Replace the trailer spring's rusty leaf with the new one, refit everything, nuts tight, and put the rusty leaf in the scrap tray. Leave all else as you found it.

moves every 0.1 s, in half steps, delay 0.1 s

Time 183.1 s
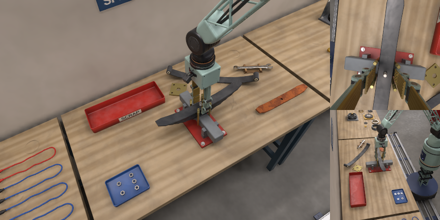C553 R520702411500600500453500588057e573532349

R503426508500502500500
R505430521500506500504
R515452553500514500500
R525480584498524500500
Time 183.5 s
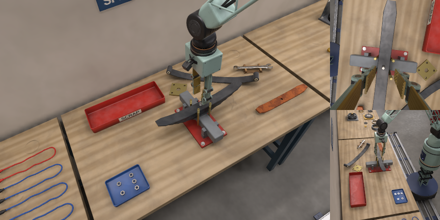C553 R521688416500600501457499590059e578527346

R531504611498530500500
R536514620500534498500
R536532618502534498500
R535554616502532500500
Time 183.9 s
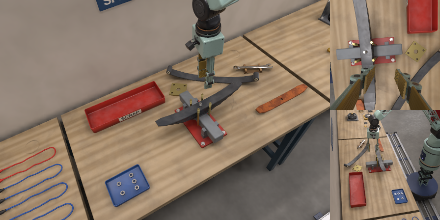C553 R528690440500600499480501598061e580536361

R532572607504530501500
R531582599504528501500
R529588595504526499500
R531588595506526499500
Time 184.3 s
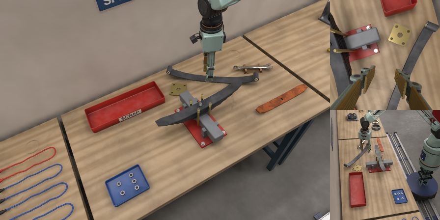C553 R535706461500600497501503600061e580552380

R530584593506526501500
R527580586506524501500
R521566569506518501500
R514544546506512501500
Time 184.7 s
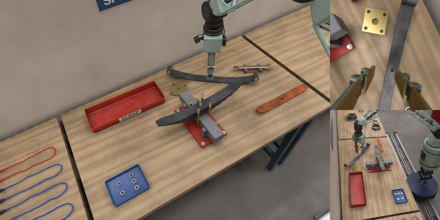C553 R540723479500600497518503598061e581569394

R509522525
R503510508506502501500
hold
R500498500
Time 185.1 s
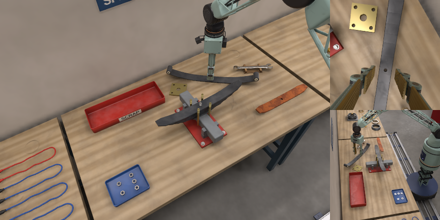C553 R541725482500600499520501598061e582571396

R502504502
R502522500502502498500
R502542500
R502546500
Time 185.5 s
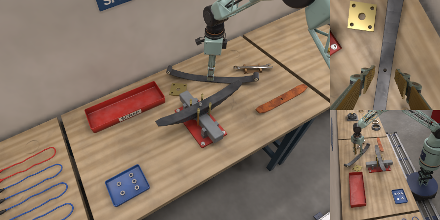C553 R541730482500600500521500598061e581573397

R502536500
R500520500
R500510502500500500460
R500502500500500500460
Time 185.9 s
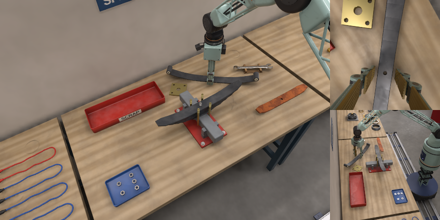C553 R542735482501600500521500598061e580576399

R500502500500500502460
R500502500500500500460
R500502500500500500460
R500502500500500500490
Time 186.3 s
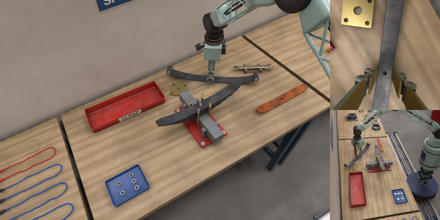C553 R542735482500600500521500598044e580576399

R500502500500500500490
R500502500500500500490
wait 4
R500492500
R500482500
R500466498
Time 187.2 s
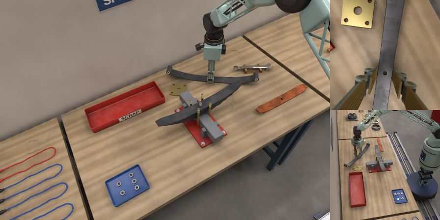C553 R542735482500600500521500598044e580576399

R497450494502498500500
R493438479502494500500
R487424460500488500500
R484414443498486498500
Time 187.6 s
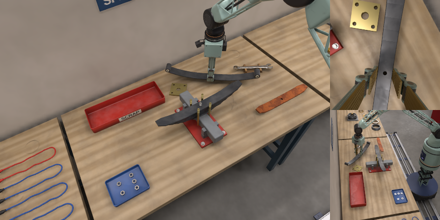C553 R540725477499600501516499599044e581567393

R479408431498484498500
R476410424498480498500
R476408422496478499500
R474406422496480499500
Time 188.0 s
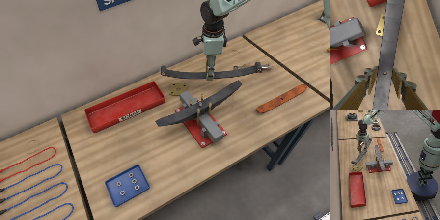C553 R535707462500600502500498600044e581550378

R474410422496482499500
R477416420496482497500
R476426422496480497500
R476446422496480499500
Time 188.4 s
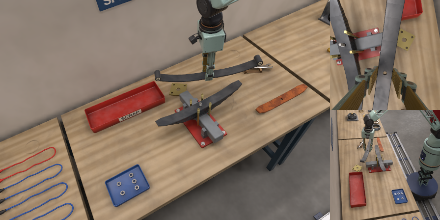C553 R530691445501600501484499599044e581537363

R475466420496480499500
R474480410498478500500
R469486399498474500500
R471486401498476498500
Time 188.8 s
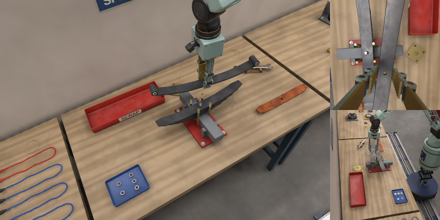C553 R524688426499600502465498594044e580529351

R475490416496480497500
R480498439494484499500
R488506458496490501500
R495514479
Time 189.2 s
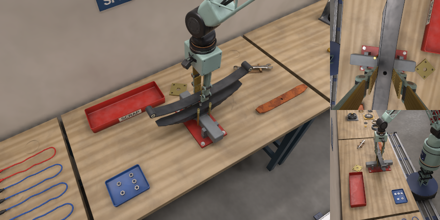C553 R520689412500600501453499588044e577526344

R499516492498500500500
R500508500
hold
R500490500
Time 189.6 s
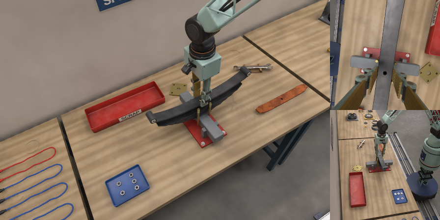C553 R520693411500600500453500588044e576528345

hold
hold
R500498498
R500504500
